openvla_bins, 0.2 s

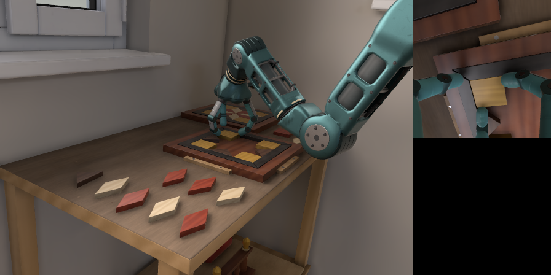R 58 -22 1001, -10 90 43, 25 44 -86, 60, tips 0 -39 145, 33 19 145, -33 19 145. Base. Camera 308, 8 -95 -30

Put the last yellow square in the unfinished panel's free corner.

128 127 127 128 128 128 104 128 128 128 128 128 128 128 128 128 128 128 128
